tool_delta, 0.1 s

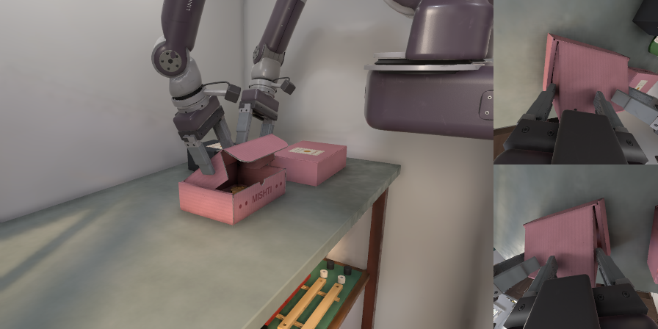R 13 193 842, -18 90 -39, 61 42 67, 75. L -63 191 730, 31 90 30, 43 -41 80, 75. Base. Camera 318, 0 28 96, 100 1 0

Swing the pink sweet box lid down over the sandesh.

R500504501499490499511 L502497489500500500499 B500500500
